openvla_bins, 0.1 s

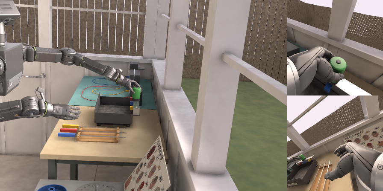R -329 61 1496, 19 8 98, 97 13 -20, 64, tips 13 1 105, 18 78 106, 3 78 105, -10 78 102, -23 79 90. L -41 -25 2056, 54 77 -34, -68 17 -71, 40, tips 13 -11 104, 17 -63 105, 3 -65 105, -11 -62 102, -23 -60 92. Base. Camera 753, 7 -95 -29

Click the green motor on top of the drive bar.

128 128 128 128 128 128 205 128 128 128 128 128 128 128 128 128 128 128 128 128 128 128 127 130 129 128 128 128 79 128 127 127 128 129 128 128 129 128 128 128 128 128 129 128 128 128 128
